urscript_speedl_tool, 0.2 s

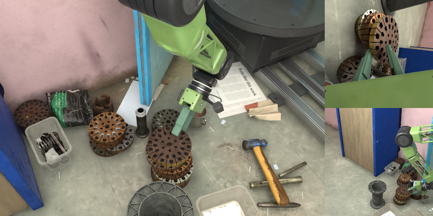R 45 783 526, -44 62 -65, -34 -79 -51, 36. Camera 880, 0 78 63, 100 0 0

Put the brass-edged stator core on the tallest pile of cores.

speedl(in_tool([0.004, -0.004, -0.045, 0.00, 0.00, 0.00]), a=5)
rq_move(166)
